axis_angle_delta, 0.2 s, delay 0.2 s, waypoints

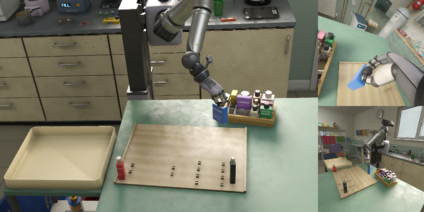R 295 -517 171, 18 16 -97, 68 -73 0, 20, tips 13 24 104, 20 56 105, 5 56 105, -8 35 51. Base. Camera 268 -1876 1102, -13 81 -57, 99 10 -8

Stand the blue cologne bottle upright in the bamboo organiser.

position: 6.4 6.6 -0.4; rotation: 0.02 0.01 1.00 22.1; gripper: 0.5; thumb: 0.0 0.4 -0.1; index: -0.1 -0.1 0.0; middle: 0.0 -0.2 -0.1; ring: 0.0 0.0 0.0
base: -0.1 0.0 0.0
